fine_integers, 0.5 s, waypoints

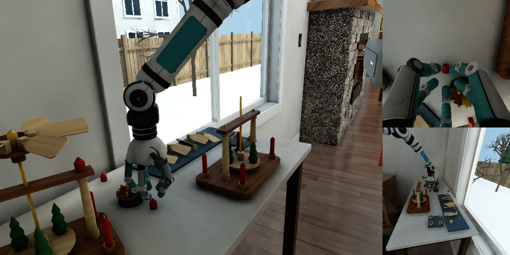R 629 334 55, 1 0 -100, 100 -1 1, 35, tips 0 -29 146, 22 -7 146, 14 20 146, -14 19 146, -23 -7 146. Base. Camera 233 820 423, 46 -83 -31, -88 -46 -5
62878,33398,5538,22266,22105,56,3546,0,-2909,14599,2246,-708,14565,1421,1973,14622,-1411,1915,14563,-2253,-725,14620,0,0,0

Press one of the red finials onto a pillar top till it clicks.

62868,33330,2987,22217,22252,-43,3022,0,-2579,14642,2415,-813,14678,1484,2113,14624,-1481,2067,14679,-2413,-827,14621,0,0,0
